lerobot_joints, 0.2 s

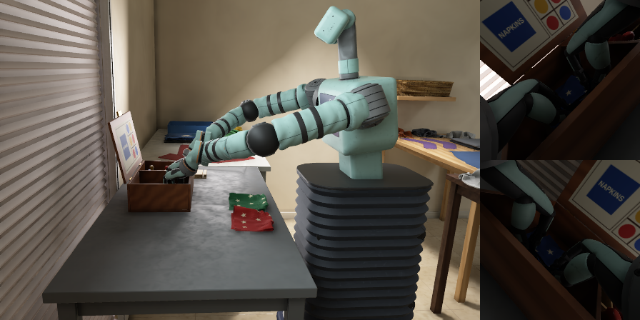R joints 73 42 -79 77 57 -40 74, 637 -96 44, 4 23 -97, 98 19 9, 0, tips 13 30 104, 19 41 105, 3 44 103. L joints 79 24 -81 65 55 -47 84, 637 -26 43, 4 -22 -97, -98 18 -8, 0, tips 14 -30 105, 19 -42 106, 3 -43 105. Torso joints 216. Base. Camera 516 1252 478, -8 -97 -24, -100 8 3
{"right_j1.pos": 73.5, "right_j2.pos": 42.5, "right_j3.pos": -78.9, "right_j4.pos": 77.0, "right_j5.pos": 57.5, "right_j6.pos": -40.4, "right_j7.pos": 74.4, "right_grip.pos": 0, "right_thumb_x.pos": 13.3, "right_thumb_y.pos": 29.9, "right_thumb_z.pos": 104.3, "right_index_x.pos": 19.5, "right_index_y.pos": 41.3, "right_index_z.pos": 105.3, "right_middle_x.pos": 3.1, "right_middle_y.pos": 43.7, "right_middle_z.pos": 103.1, "left_j1.pos": 79.0, "left_j2.pos": 24.2, "left_j3.pos": -80.5, "left_j4.pos": 64.9, "left_j5.pos": 55.4, "left_j6.pos": -47.2, "left_j7.pos": 84.0, "left_grip.pos": 0, "left_thumb_x.pos": 14.2, "left_thumb_y.pos": -29.9, "left_thumb_z.pos": 104.7, "left_index_x.pos": 19.2, "left_index_y.pos": -42.3, "left_index_z.pos": 105.6, "left_middle_x.pos": 3.0, "left_middle_y.pos": -42.5, "left_middle_z.pos": 104.9, "t1.pos": 215.5, "forward.pos": 0.0, "left.pos": 0.0, "turn_left.pos": 0.0}

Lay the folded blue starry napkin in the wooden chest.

{"right_j1.pos": 73.5, "right_j2.pos": 42.6, "right_j3.pos": -79.1, "right_j4.pos": 77.0, "right_j5.pos": 58.3, "right_j6.pos": -40.4, "right_j7.pos": 73.9, "right_grip.pos": 0, "right_thumb_x.pos": 14.7, "right_thumb_y.pos": 48.8, "right_thumb_z.pos": 96.6, "right_index_x.pos": 15.3, "right_index_y.pos": 26.3, "right_index_z.pos": 97.9, "right_middle_x.pos": 3.4, "right_middle_y.pos": 41.5, "right_middle_z.pos": 101.9, "left_j1.pos": 78.8, "left_j2.pos": 24.3, "left_j3.pos": -80.5, "left_j4.pos": 64.9, "left_j5.pos": 55.7, "left_j6.pos": -47.1, "left_j7.pos": 83.8, "left_grip.pos": 0, "left_thumb_x.pos": 15.2, "left_thumb_y.pos": -49.4, "left_thumb_z.pos": 97.0, "left_index_x.pos": 16.0, "left_index_y.pos": -28.7, "left_index_z.pos": 99.3, "left_middle_x.pos": 3.5, "left_middle_y.pos": -37.0, "left_middle_z.pos": 101.9, "t1.pos": 215.6, "forward.pos": 0.0, "left.pos": -0.1, "turn_left.pos": 0.0}
